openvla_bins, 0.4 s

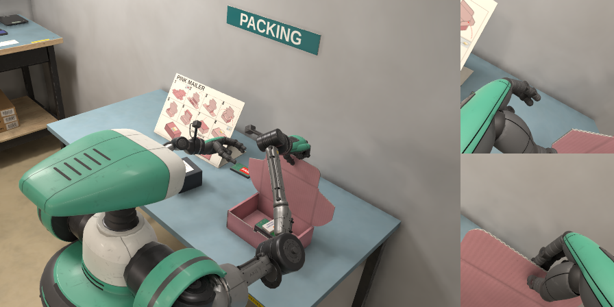R 209 23 1418, 18 67 72, 68 -62 41, 0, tips 15 40 124, 24 53 126, 6 53 125, -10 40 64, -21 39 58. L 28 5 1613, 85 52 -9, -38 48 -79, 76, tips 15 -1 124, 24 -92 125, 6 -92 125, -10 -40 66, -22 -39 59. Base. Camera 1911, 6 -84 -54

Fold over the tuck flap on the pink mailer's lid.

125 129 129 148 139 113 0 128 131 126 128 127 127 128 127 127 128 128 126 129 129 126 128 128 128 128 128 128 202 128 128 128 128 128 128 128 128 128 128 128 128 128 128 128 128 128 128
